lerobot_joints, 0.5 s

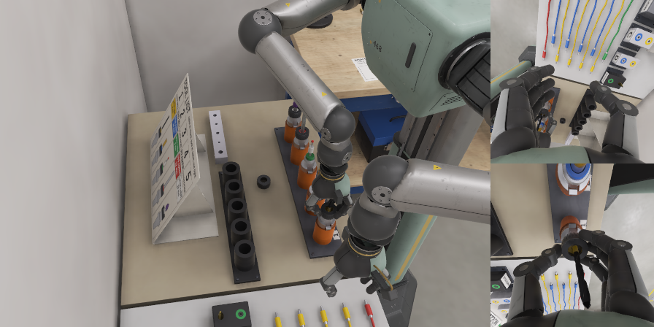R joints 86 -11 -108 99 -72 -2 26, 308 127 1002, -8 0 -100, -99 11 8, 35, tips 0 -23 144, 23 19 145, 0 29 147, -23 16 144. L joints 125 71 -127 122 -81 7 -42, 417 385 1135, -1 0 -100, 100 0 -1, 56, tips 0 38 145, 23 -36 146, 0 -36 147, -23 -36 146. Torso joints 909. Base. Camera 760 699 1951, -24 -62 -74, -94 35 1
{"right_j1.pos": 86.5, "right_j2.pos": -11.5, "right_j3.pos": -107.6, "right_j4.pos": 99.0, "right_j5.pos": -71.9, "right_j6.pos": -1.9, "right_j7.pos": 26.4, "right_grip.pos": 27, "right_thumb_x.pos": 0.0, "right_thumb_y.pos": -23.0, "right_thumb_z.pos": 143.7, "right_index_x.pos": 23.0, "right_index_y.pos": 18.5, "right_index_z.pos": 145.1, "right_middle_x.pos": 0.0, "right_middle_y.pos": 29.2, "right_middle_z.pos": 147.3, "right_ring_x.pos": -23.0, "right_ring_y.pos": 15.7, "right_ring_z.pos": 144.3, "left_j1.pos": 124.7, "left_j2.pos": 71.0, "left_j3.pos": -126.9, "left_j4.pos": 121.7, "left_j5.pos": -81.3, "left_j6.pos": 7.3, "left_j7.pos": -42.1, "left_grip.pos": 44, "left_thumb_x.pos": 0.0, "left_thumb_y.pos": 37.7, "left_thumb_z.pos": 145.2, "left_index_x.pos": 23.0, "left_index_y.pos": -35.6, "left_index_z.pos": 146.1, "left_middle_x.pos": 0.0, "left_middle_y.pos": -35.9, "left_middle_z.pos": 146.6, "left_ring_x.pos": -23.0, "left_ring_y.pos": -36.2, "left_ring_z.pos": 146.3, "t1.pos": 909.2, "forward.pos": 0.0, "left.pos": 0.0, "turn_left.pos": 0.0}

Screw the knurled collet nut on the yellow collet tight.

{"right_j1.pos": 84.9, "right_j2.pos": -8.4, "right_j3.pos": -106.3, "right_j4.pos": 103.9, "right_j5.pos": -71.6, "right_j6.pos": -7.9, "right_j7.pos": 90.9, "right_grip.pos": 16, "right_thumb_x.pos": 0.0, "right_thumb_y.pos": -3.9, "right_thumb_z.pos": 136.1, "right_index_x.pos": 23.0, "right_index_y.pos": 13.7, "right_index_z.pos": 143.1, "right_middle_x.pos": 0.0, "right_middle_y.pos": 8.3, "right_middle_z.pos": 141.9, "right_ring_x.pos": -23.0, "right_ring_y.pos": 11.9, "right_ring_z.pos": 142.9, "left_j1.pos": 124.9, "left_j2.pos": 71.1, "left_j3.pos": -126.8, "left_j4.pos": 121.8, "left_j5.pos": -81.5, "left_j6.pos": 7.4, "left_j7.pos": -42.1, "left_grip.pos": 44, "left_thumb_x.pos": 0.0, "left_thumb_y.pos": 37.5, "left_thumb_z.pos": 145.3, "left_index_x.pos": 23.0, "left_index_y.pos": -36.1, "left_index_z.pos": 146.1, "left_middle_x.pos": 0.0, "left_middle_y.pos": -36.3, "left_middle_z.pos": 146.7, "left_ring_x.pos": -23.0, "left_ring_y.pos": -36.7, "left_ring_z.pos": 146.5, "t1.pos": 907.9, "forward.pos": -0.1, "left.pos": 0.0, "turn_left.pos": 0.0}
